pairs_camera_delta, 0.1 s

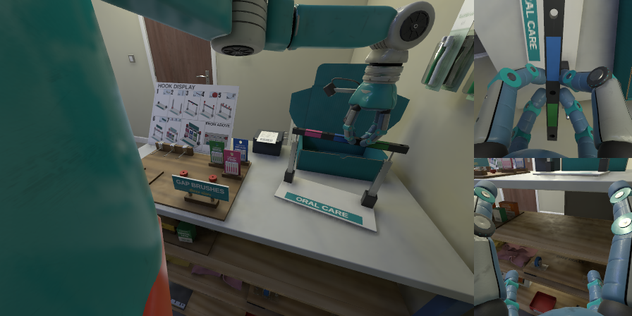R 223 365 189, -7 -55 83, 68 59 44, 126, tips 0 -73 123, 72 0 123, 0 72 123, -72 0 123. L 291 -45 421, 0 87 48, -27 -47 84, 17, tips 0 15 121, 15 0 121, 0 -16 121, -15 0 122. Base. Head 57 30. Camera 1225, 0 -86 -50

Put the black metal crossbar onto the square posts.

R: position x=+0 y=+0 z=+0 index index_x=+0 index_y=+0 index_z=+0 middle middle_x=+0 middle_y=+0 middle_z=+0 | L: position x=+0 y=+0 z=+0 rotation rx=+0.1 ry=+0.2 rz=-0.2 grip=-15 thumb thumb_x=+0 thumb_y=-22 thumb_z=-15 index index_x=-32 index_y=-2 index_z=-25 middle middle_x=+0 middle_y=+33 middle_z=-26 ring ring_x=+34 ring_y=-2 ring_z=-27 | base forward=+0 left=+0 turn_left=+0.0 | head pan=-0.1 tilt=+0.0
